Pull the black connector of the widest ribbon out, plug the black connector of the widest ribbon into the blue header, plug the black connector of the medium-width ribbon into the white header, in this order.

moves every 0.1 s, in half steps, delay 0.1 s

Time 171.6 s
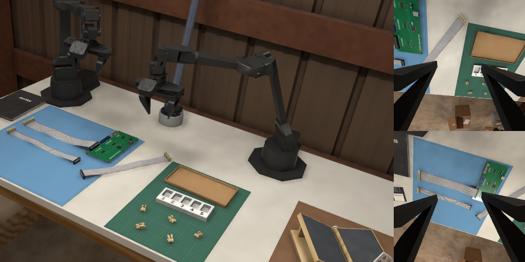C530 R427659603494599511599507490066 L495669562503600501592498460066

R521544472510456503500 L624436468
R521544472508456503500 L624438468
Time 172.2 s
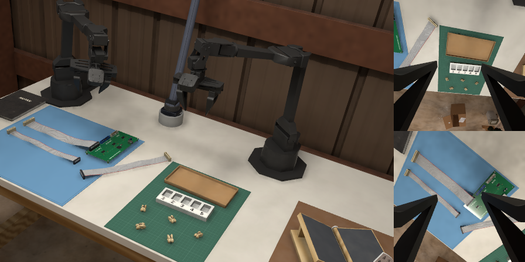C530 R431673597485597519596510528066 L523659555502600501591499459066

R519542470511454505500 L626448474
R520542472510456503500 L626450474
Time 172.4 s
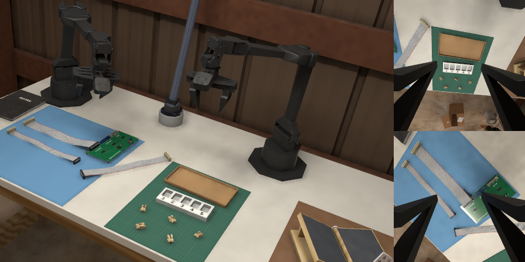C530 R432678595480596522591510540066 L533655553501600501591499459066

R520542472510456503500 L608456478
R521542470508456503500 L573468487
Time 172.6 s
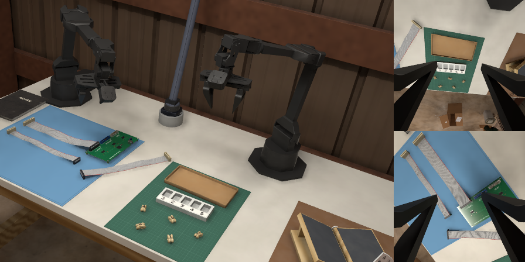C530 R433681593477595523587509549066 L540653551501600501591499459066

R521542470508456503500
R523542470508454503500
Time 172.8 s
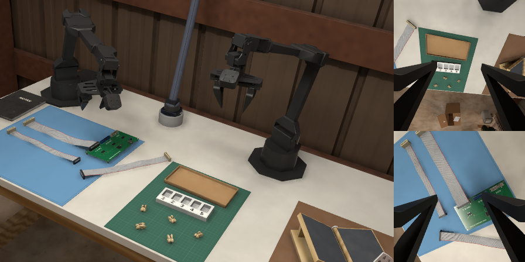C530 R434687591472593524578508562066 L548650549501600501592500460066

R521542470510454503500
R521542470510456503500
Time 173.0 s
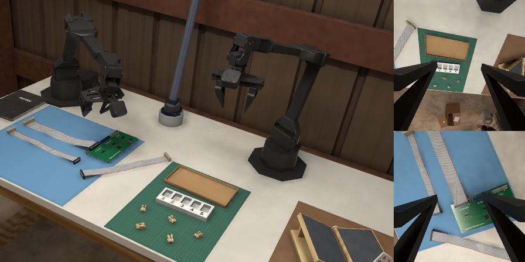C530 R435690589469592524572506569066 L548650549501600501592500460066

R521544470508458503500
R521548470508458503500
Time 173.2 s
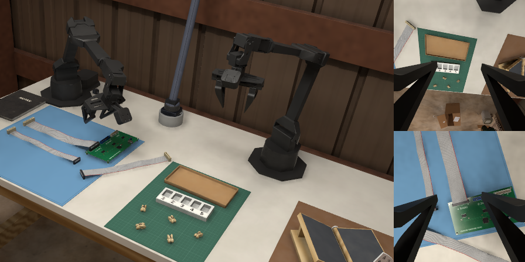C530 R437696587464590524561503579066 L548650549501600501592500460066

R518552476506466503500
R513552485504478502500
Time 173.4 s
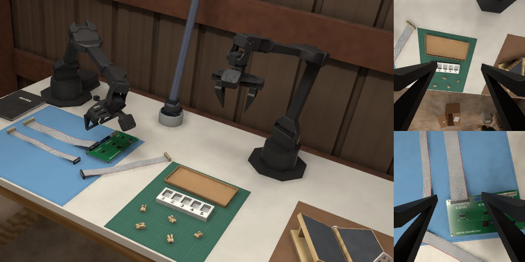C530 R438701585460589523551501586066 L548650549501600501592500460066

R507546493
R506534495498496500500
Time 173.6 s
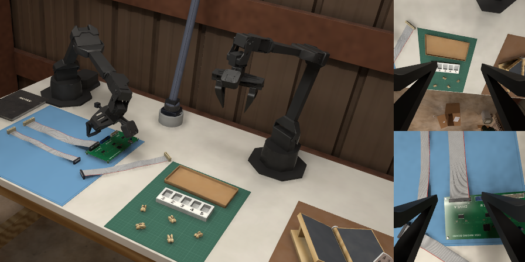C530 R438706584458588522547500588066 L548650549501600501592500460066

R502524500
hold
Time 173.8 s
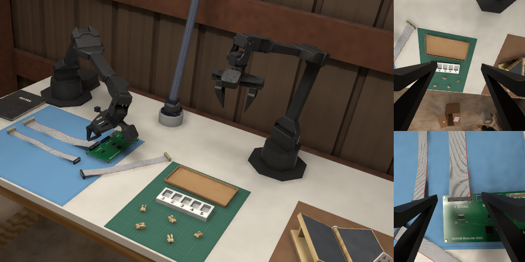C530 R438709584458588522546499589066 L548650549501600501592500460066

hold
hold
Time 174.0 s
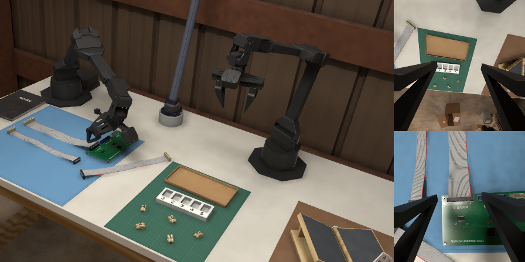C530 R438711584458588522546499589066 L548650549501600501592500460066

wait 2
R501498494495500490495
R499508490495500484500
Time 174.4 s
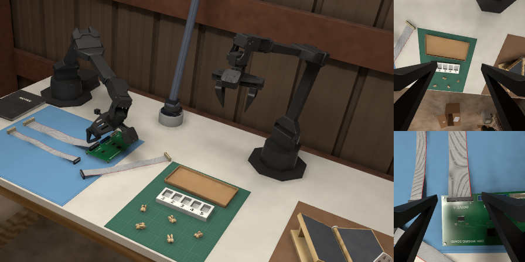C530 R438711584458588522546499589066 L548650549501600501592500460066

R497518490497502484500
R493518491497504490500
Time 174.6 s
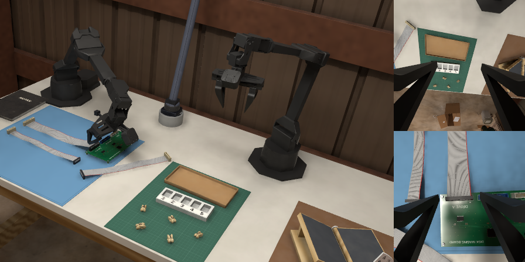C530 R439713584460589522545498589061 L548650549501600501592500460066

R493510493
hold
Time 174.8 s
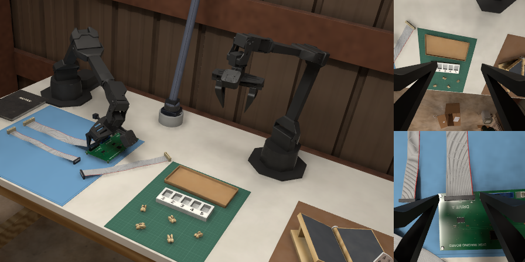C530 R438716583463590522546497589061 L548650549501600501592500460066

hold
hold
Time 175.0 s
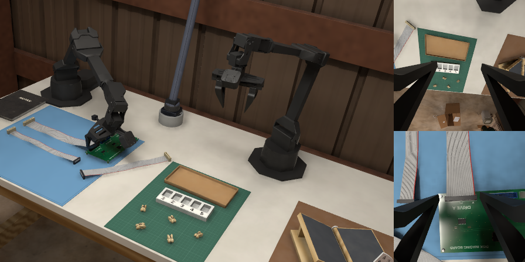C530 R438717583463590522546497589061 L548650549501600501592500460066

hold
R498492498500502498460
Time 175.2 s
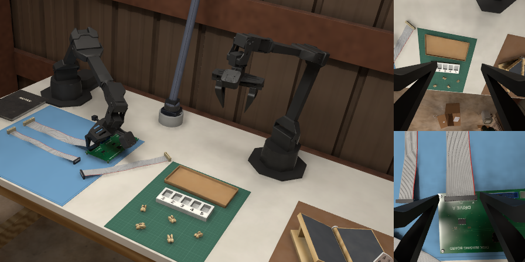C530 R438717583464590522546497589061 L548650549501600501592500460066

R498492498500502498460
R498492496498502500460
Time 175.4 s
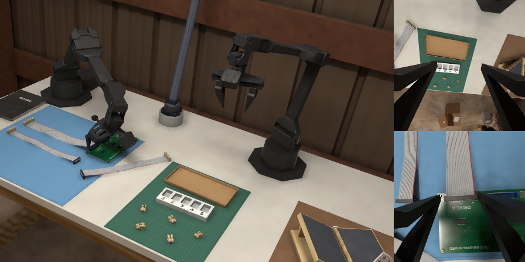C530 R438717583464591522546497589052 L548650549501600501592499460066

R495492494498500500460
R495492494498500500490
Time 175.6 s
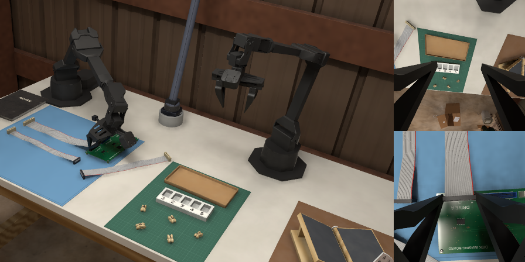C530 R438717584464590523546496589047 L549650549501600501592499460066

R495492494498500500490
R495490494498500500490
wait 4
R484480479494504499500
R475468468492506497500
R473464464494506497500
R473462464495506494500
